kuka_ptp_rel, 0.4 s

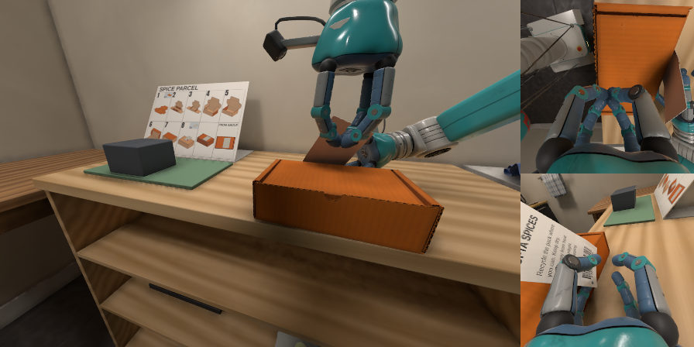R joints 93 44 -123 64 -146 -68 22, 550 -110 62, -11 97 -22, 54 -13 -83, 26, tips 0 -21 123, 19 0 123, 0 19 123, -40 0 123. L joints 136 16 -110 83 -41 62 104, 397 -73 128, 1 0 -100, 85 53 1, 4, tips 0 9 120, 7 0 119, 0 -8 119, -7 0 119. Torso joints 330. Base. Camera 171 8 161, 94 8 -33, 9 -100 0

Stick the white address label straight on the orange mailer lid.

R: PTP_REL {A1 -0.18, A2 -0.26, A3 -0.49, A4 -0.41, A5 0.75, A6 -0.73, A7 2.99}
R: GRIP(9.6)
R: SET_thumb({thumb_x 0.0, thumb_y 5.7, thumb_z -0.2})
R: SET_index({index_x -5.5, index_y 0.0, index_z 0.2})
R: SET_middle({middle_x 0.0, middle_y -6.7, middle_z 0.2})
L: GRIP(17.1)
L: SET_thumb({thumb_x 0.0, thumb_y 9.8, thumb_z 4.4})
L: SET_index({index_x 13.1, index_y 0.0, index_z 6.9})
L: SET_middle({middle_x 0.0, middle_y -12.5, middle_z 6.2})
L: SET_ring({ring_x -13.5, ring_y 0.0, ring_z 7.0})
